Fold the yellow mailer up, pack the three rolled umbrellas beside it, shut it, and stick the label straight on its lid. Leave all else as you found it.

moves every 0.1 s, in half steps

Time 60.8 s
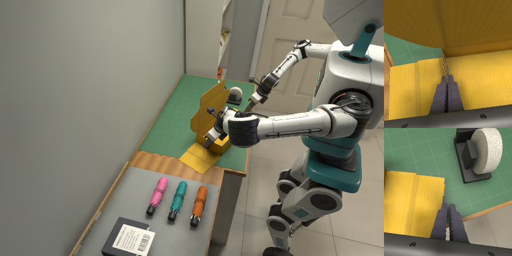C541 R580707532472593524566501576007e653625567 L517707460468592524560500580003e536607379

R490496489469498522500
R490492489470498521500
R489478492479494517500
R488460495490490512500
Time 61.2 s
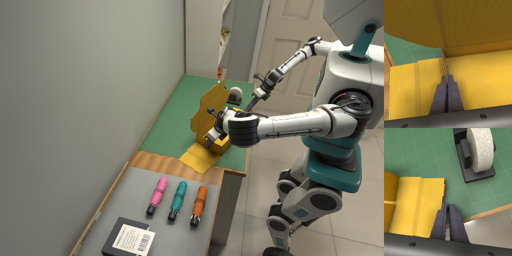C541 R580705531457590504562527574008e667622569 L517707460468592524560500580003e536607379

R483450493495492507500
R476444487495496507500
R468438476492498506500
R461432466492500506500e475486504
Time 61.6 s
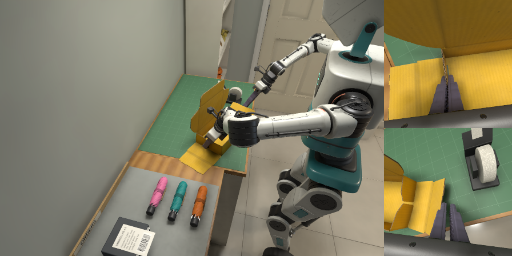C541 R576693528452588499558533574009e668618570 L517707460468592524560500580003e536607379

R452434457492500506500e459486503
R453444454492500506500
R468466471
hold
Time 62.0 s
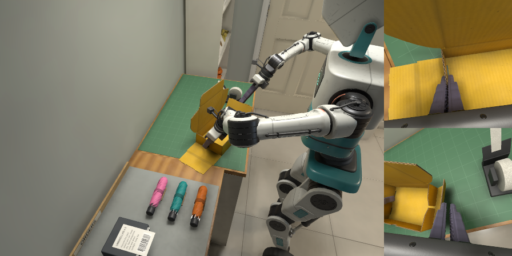C541 R568681520449586495557538573009e660616570 L517707460468591524560500580003e536607379

R496500500
hold
R495500498501500502535 L504522500498502496507
R478494491504500504500 L504520500
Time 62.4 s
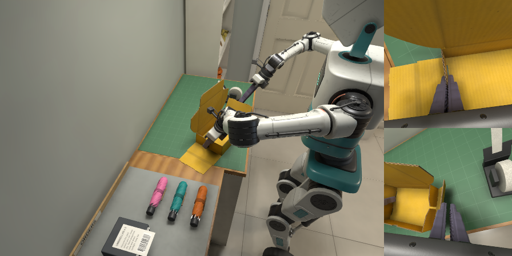C541 R567681520448585495557538573009e660616570 L517707460468592524560500580003e536607379

R460492482511502508500 L504516500
R449504465517506512500 L504514500
R447518448521508514500 L504510500
R449530447526510516500 L504508500
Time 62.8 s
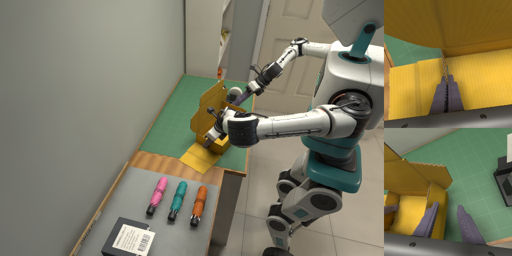C541 R556682511440580509556534576044e644622566 L517707460468592524560500580003e536607379

R456536457528510515500e405548440 L504506500
R463544471531508513500
R467552487534506510500
R469554504535506507500
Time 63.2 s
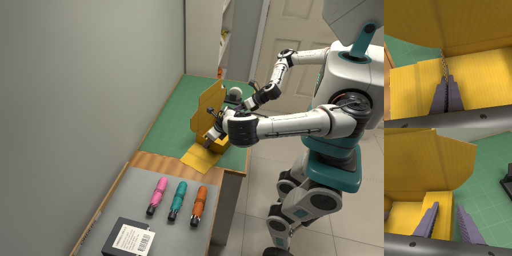C541 R547691505434568531558521579044e627633552 L517706460468592524560500580003e536607379

R470556515535506507500 L503506501499502498500
R473556522537504506500e467530452
R478554522533502504500e471524456
R488536517521502501500
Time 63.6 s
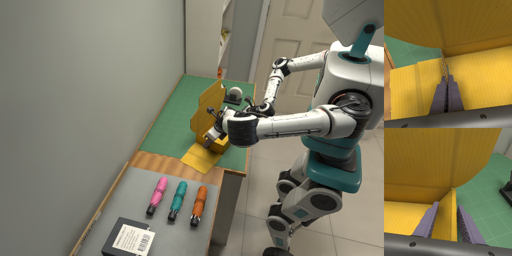C541 R542700508431556547559506580044e619640541 L517707460468592523560500580003e536607379

hold
R500504504501500497500
hold
R499502503501500497460
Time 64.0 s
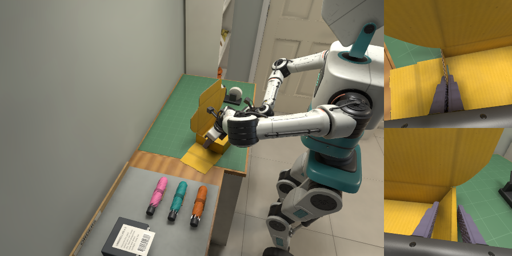C541 R542702509432555549560503580044e618641540 L517707460468592523560500580003e536607379

R494504505504496498460
R488506508504492498460
R493504513
R502502513
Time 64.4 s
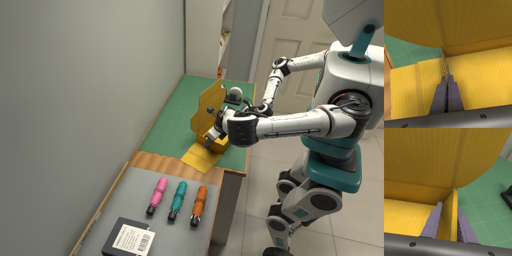C541 R541702510430555547556501583026e619640542 L517707460469592524560500580003e536607379

R505502511502500499472
R504504509
R504504504
R502504499501500497500
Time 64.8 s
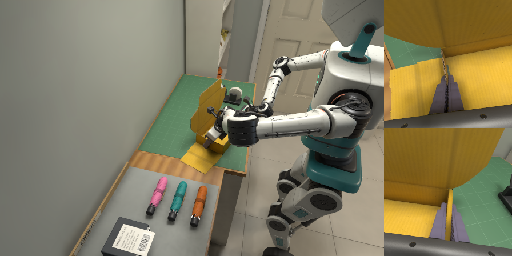C541 R541702512431554547557500582009e620639543 L517707460468592523560500580003e536607379

hold
R502504499
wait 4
R501506497499500498508
R497506495500500500500
hold
R496510493
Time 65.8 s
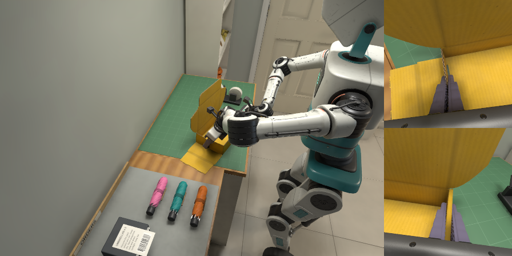C541 R541702512431554548557500582010e620639543 L517707460468592523560500580003e536607379

R496514493501500502500
R497518495502500504508
R499522494503500505500
R499526494504500507500
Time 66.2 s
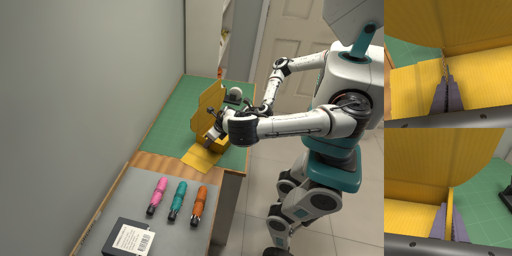C541 R541703512430553548557500582010e620640542 L517707460469592523560500580003e536607379

R499530494
R499534494506500508500
R497534495
hold
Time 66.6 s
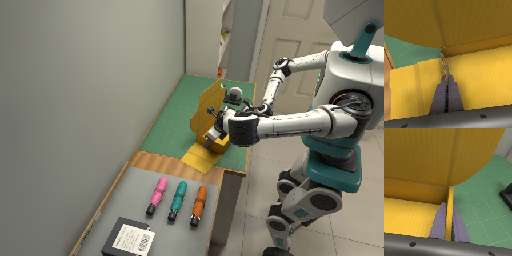C541 R541704512431555547557500582010e620640542 L517707460468592523560500580003e536607379

hold
R498530496 L496504502500500500500
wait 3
L496504502500500500500
hold
hold
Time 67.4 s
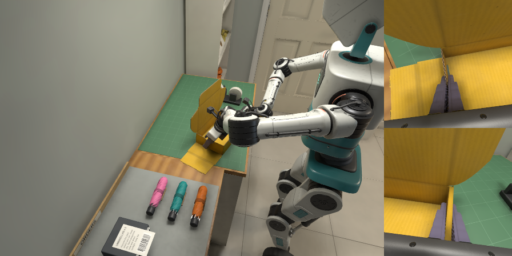C541 R541704512431555547557500582010e620641542 L517707460468592523559500581003e536607379

hold
L496504502500500500510
L496504502500500500506
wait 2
L498504501
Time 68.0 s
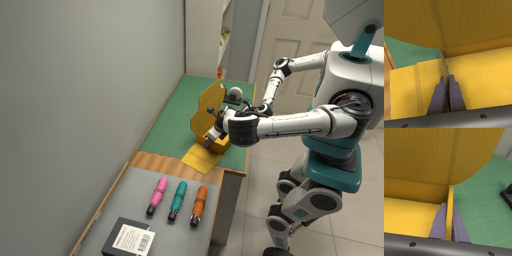C541 R541704512431555547556500583010e620640542 L517707460468592523559500581008e536607380

hold
hold
L504482496499502498500
L518450487
R499530498 L526426480
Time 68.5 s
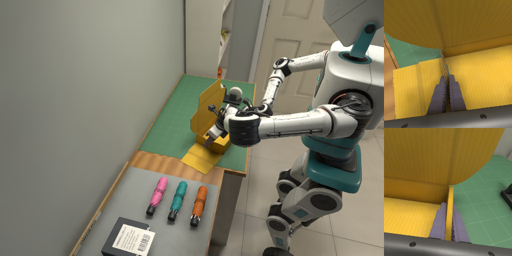C541 R541704511431555546556500583010e620640542 L520701458469592523560500580008e536604376

L526416476e507446456
L503428461493498490500e511448459
L470454439481496476500e511460468
L447482428478496469500e508480476
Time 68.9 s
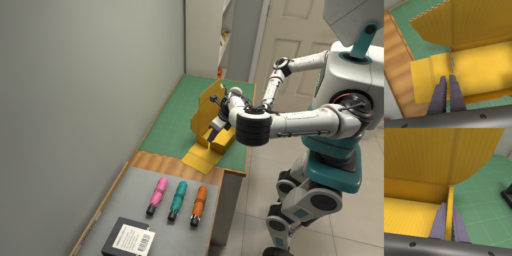C541 R541704511431555546556500583010e620640542 L520686449476596517559501581008e539594368

L437504427481498471500e505498479
L434522426485502478500e503512487
L432532426488506484500e500514496
L435542432488508486500e498524501
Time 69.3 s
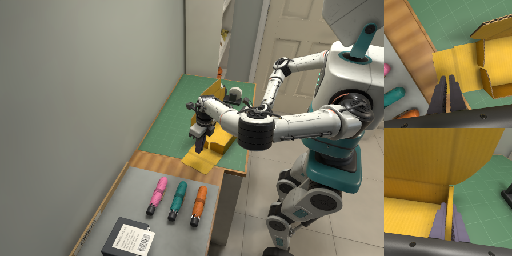C541 R541704511431555546556500583010e620640542 L506688432493600505560500580008e539596364

L438548437489506487500e495530512
L455554455492504493500e493532517
L479558481496502497500e495526516
L494546496
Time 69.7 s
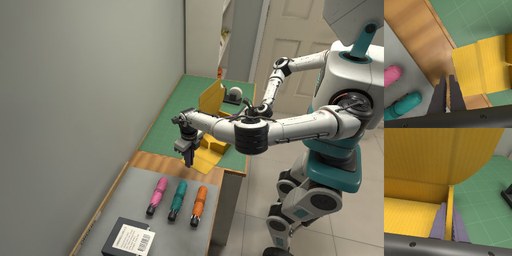C541 R541704511431555546556500583010e620640542 L498700422501600500562499578008e538602368

hold
L496506502
hold
hold
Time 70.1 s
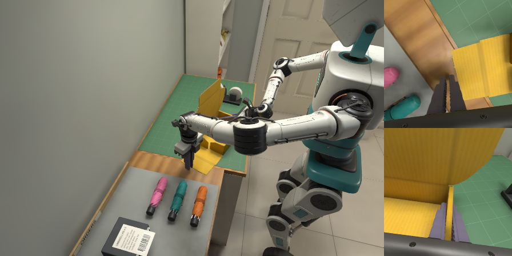C541 R541704511431555546556500583010e620640542 L497702423500600500562500578008e538603368

hold
hold
L496504500
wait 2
L499506503
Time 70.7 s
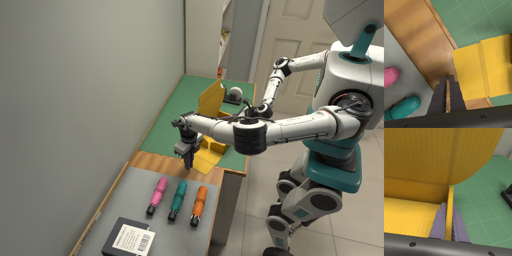C541 R541704511431555546556500583010e620640542 L497702422500600500562500578008e538603368

L505524502
L511542499500498500500
L509536500
L503518505500498500500
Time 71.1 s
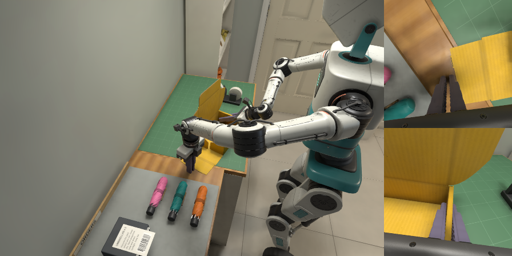C541 R541704511431555546556500583010e620640542 L499708422500600500562500579008e538606368

L503508510
L504504512
L504504512
L503504510503500501500
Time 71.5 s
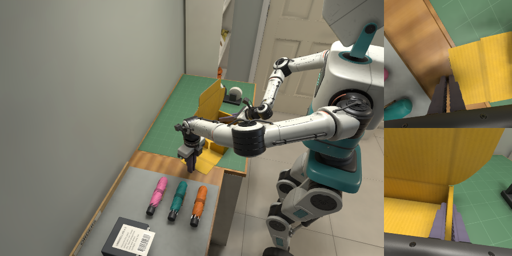C541 R541704511431555546556500583010e620640542 L500708423499600500561501579007e538606369

L503504510511500513500
L502502508521500523500
L500502509526500530500
L503502510523496529500
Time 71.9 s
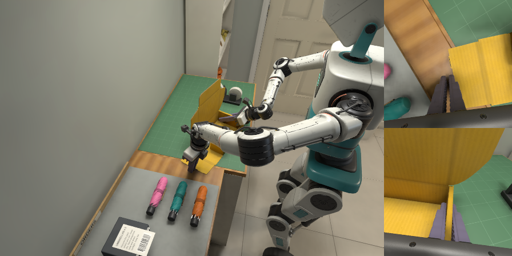C541 R541704511431555546556500583010e620640542 L500708423482598511560502580007e541605358

L505502511521488523500
L505502511518482513500e513504473
L506502513521488496500e513500476
L507502514528496484500e516500470
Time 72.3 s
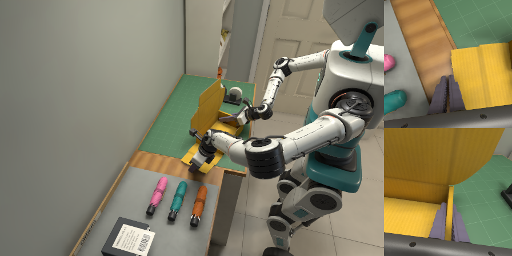C541 R541704511431555546556500583010e620640542 L500707424469593520551499586006e545605350

L507500514531500478500e518504469
L507496514531502478500e516508474
L503482514522506487500e513502480
L498464514513510496500e510492484
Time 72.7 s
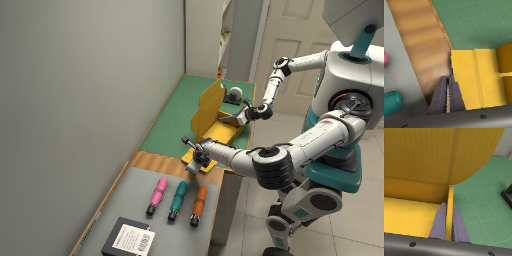C541 R541704511431555546556500583010e620640542 L501705424482590540550473582007e549606344

L499450521510508497500
L504444527509502496500
L511438539509500496500
L518436549509500496500
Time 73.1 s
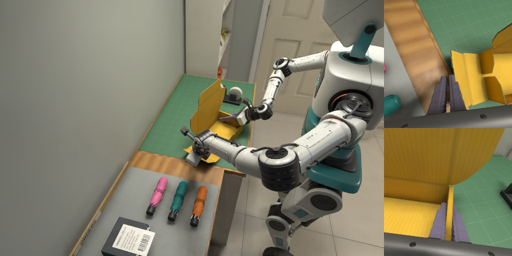C541 R541704512431555547556500583010e620641542 L502695428485588545552468579007e550603342

L522436558508500494500
L525446559508500494500
L515468539
L504492516
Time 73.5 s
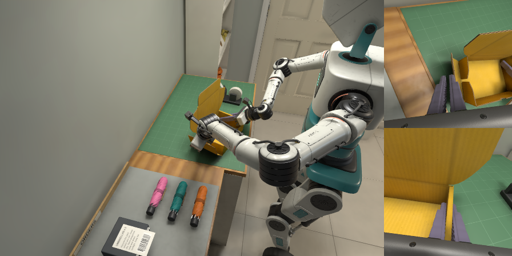C541 R541704511431555547556500583010e620641542 L507681439488586550551462577008e549601343

hold
hold
hold
L503496519503498505536
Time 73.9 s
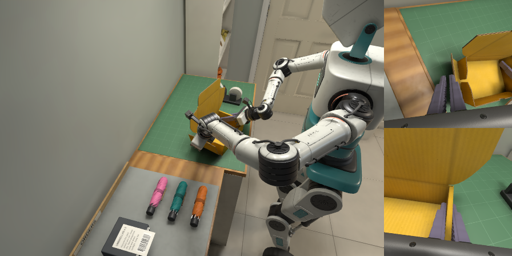C541 R541704511431555547556500583010e620641542 L508681440488585551551462577008e549601343

L508492538504496513500e494490510
L520502553505494520500e487490522
L530518561506492521500e482508527
Re497526477 L531528558505492524500e483536529
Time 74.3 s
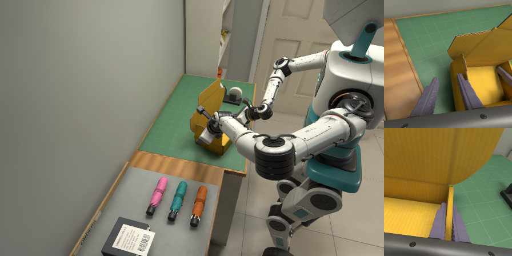C541 R541704511431555547556500583010e620640542 L512681450475581553553466578044e547600347

L523532551506492526500e486556529
L512538546504492530500e486566534
L500548540501492533500e486572547
L487552533497492535500
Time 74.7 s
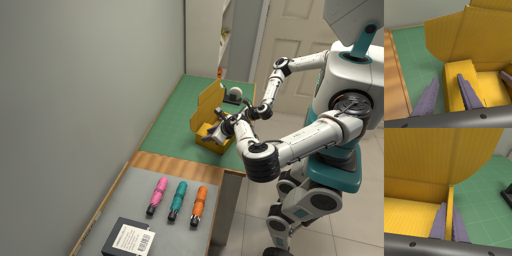C541 R541704511431555547556500583010e620640542 L517689460454571553555476580044e544614355

L475554526495494536500
L468558520495494534500
L464558513493496535500
L470548508494498528500
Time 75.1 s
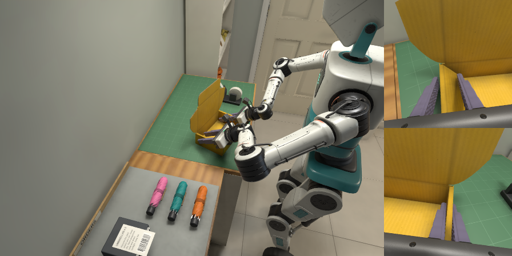C541 R541704511431555547556500583010e620640542 L512699466435557550557493582044e543628366

L482526500495498513500
L489510496
hold
hold
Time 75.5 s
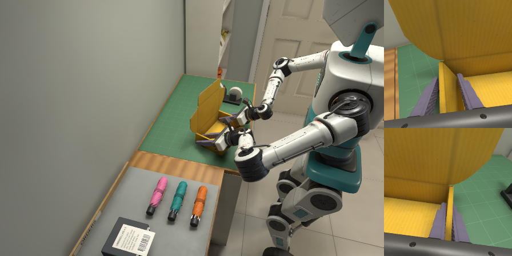C541 R541704511431555547556500583010e620640542 L511702467432554549557497582044e544632368

L495506498496498502460
L495508498495498503460e495498513
L493508495496498502460
L491506491
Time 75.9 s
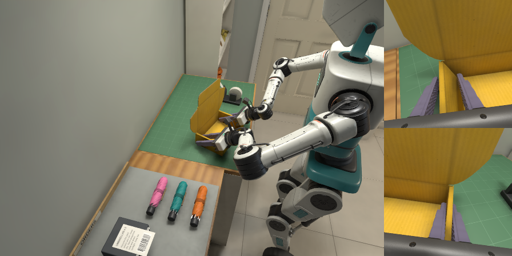C541 R541704511431555547556500583010e620640542 L511702466430554548556500583044e544631369

L490504489497500499462
L488504488
L490506494
hold
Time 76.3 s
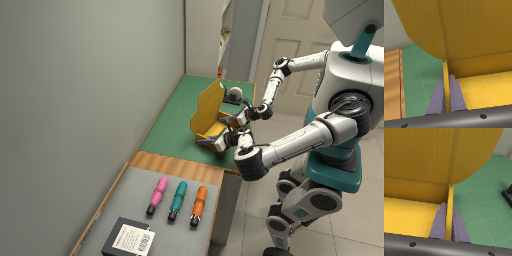C541 R541704511431556546556500583010e620640542 L509702464430554546555500583009e544630368

L497508499
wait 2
L498508501500502500508
L500508504
L501510506501502502500
L501512506
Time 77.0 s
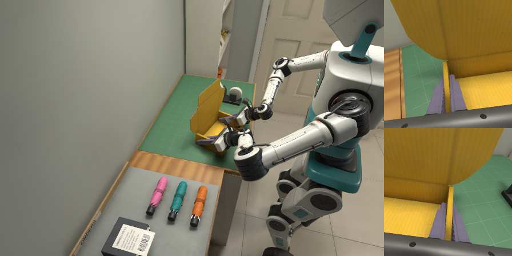C541 R541704511431556546556500583010e620640542 L509702464430554546556501583009e544631368

L501516506503500501500
L503522505504502503500
L503528505504502503508
L504534504504502504500
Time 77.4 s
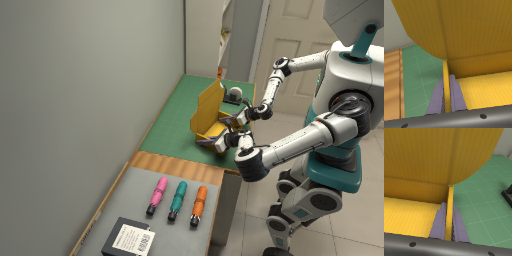C541 R541704511431556546556500583010e620640542 L509703464429553547555500583010e544632368

L504536504
L503540505506502508500
hold
L503538505
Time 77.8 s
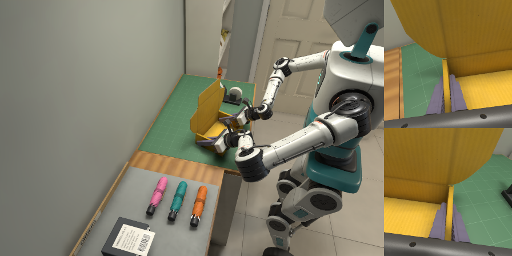C541 R541704511431556546556500583010e620640542 L509704464429554546555501583010e544632368

hold
hold
R502528504511502513530 L503538505507502510540
L503538505507502510540
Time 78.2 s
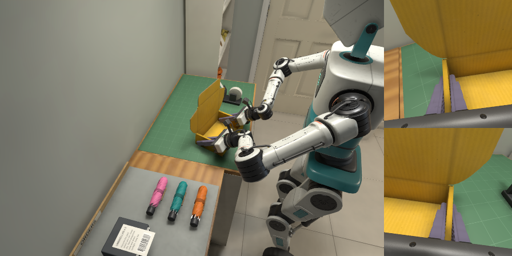C541 R541704511431556546556500583010e620640542 L509704464429554546556501583010e544632368

L502538504508500507540
L502538504508500507540
L503536505507502510540
L499534503506500513523
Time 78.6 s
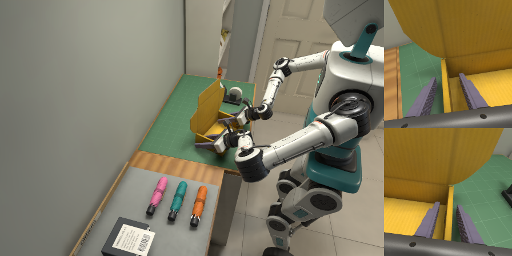C541 R541704511431555546556501583040e620640542 L510704465431554548557500582058e544632368

hold
hold
R502524504510502511500 L497530499507496510500
R504494500507500505500 L502498495503494505500e501504502
R507458496503500501500 L505458488498494501500
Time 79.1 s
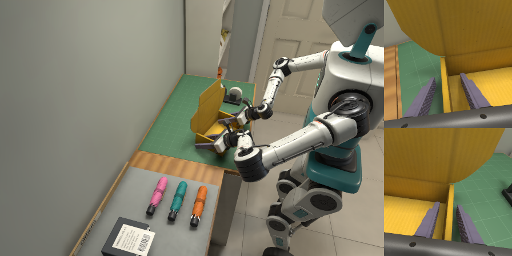C541 R542704510432558545555500583040e620640543 L511704464433557547557499582058e544630368

R510418493499500498500 L510408484496496496500
R521406489495496489500e498452528 L522394471487502487500e488418463
R526414498489488479500e509434545 L523418453474520484500e499404449
R523424506487476469500 L522448436464536486500e514406428
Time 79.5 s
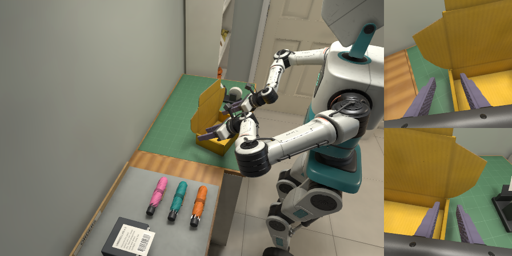C541 R546686509436567539552499586040e621629550 L514685457440568542561504579058e542614359

R521436514487464464500 L520468428461544488500e525422425
R520450522488456463500 L518482424462548490500e530440434
R518456527488452463500e561436550 L515488423462550490500
R518456527487452464500 L511486419460550491500
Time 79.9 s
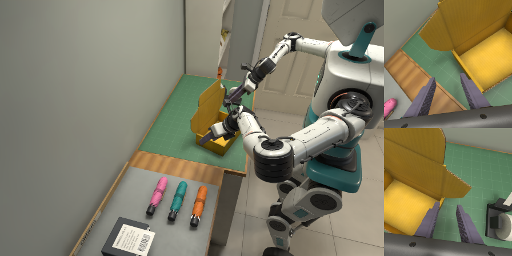C541 R550673514450585514522497598040e632612563 L517679440460584537585518550058e549600344

R518458527486452462500 L506486410460550491500
R518456527487452464500 L503486398462550490500
R515458526488450468500 L497488386466544490500
R511460526491446473500 L490492377470536493500
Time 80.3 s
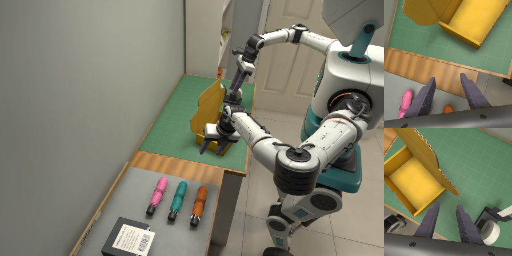C541 R554663521473596490485506599040e636604565 L518676418477595523597521510058e558597333

R498466523496442484500 L484494374475530495500
R486474521498438496500 L480494374478526495500
R477482516500438504500 L477494377480524496500
R470488515502440513500 L479494385480522496500
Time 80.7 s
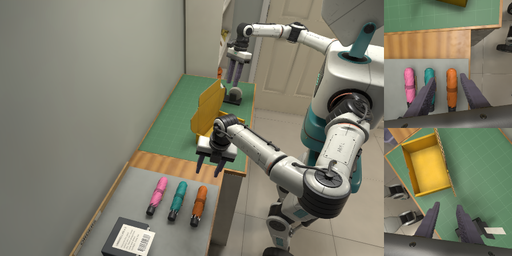C541 R551657525486597478443510582040e631603563 L514674390484598511597517486058e569601323

R467490514502442517500 L482494406485518496500
R469492513501446515500 L489496432488512499500
R479496508501466511500 L494500465493506499500
L497502490
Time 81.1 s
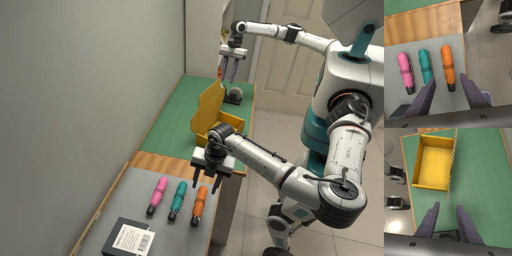C541 R545655528485595473417503555040e628604561 L511673375487599504596514475058e574602320

L499500498498500501500
L500500500
hold
hold
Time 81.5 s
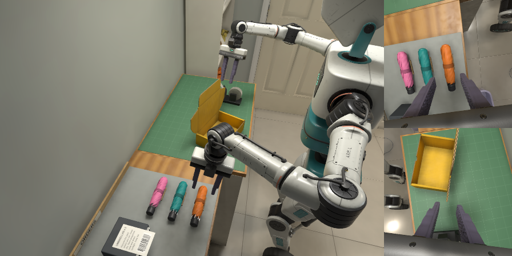C541 R545655528485595473416502555040e628604561 L511673375486599504596514474058e574602320

R503500501
L502500499
hold
hold
hold
